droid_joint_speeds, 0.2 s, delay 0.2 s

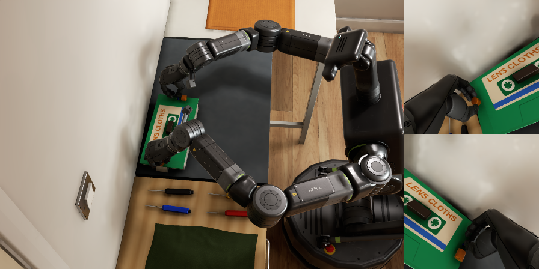R joints 104 20 -67 69 53 -82 44, 730 -108 65, 0 0 -100, 100 0 0, 3, tips 15 31 123, 23 50 124, 6 47 124, -10 41 62, -22 40 56. L joints 116 30 -89 73 69 -70 47, 728 164 63, 0 0 -100, -100 -1 0, 14, tips 15 -33 124, 24 -63 126, 6 -61 125, -10 -41 62, -21 -40 56. Torso joints 102. Base. Camera 463 919 1399, 9 -54 -84, -99 -11 -4

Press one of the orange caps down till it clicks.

[0.09, 0.01, 0.05, 0.05, 0.05, -0.13, -0.01, 1.00, -0.003, -0.007, 0.013, 0.005, 0.014, 0.007, 0.005, 0.021, 0.011, 0.000, -0.006, 0.031, 0.003, -0.005, 0.026, 0.04, -0.01, 0.03, -0.03, 0.03, -0.05, -0.05, 0.75, 0.000, 0.019, 0.000, 0.000, -0.019, -0.001, 0.000, -0.020, 0.000, 0.000, 0.000, 0.000, 0.000, 0.000, 0.000, 0.000, 0.000, 0.000, 0.00]
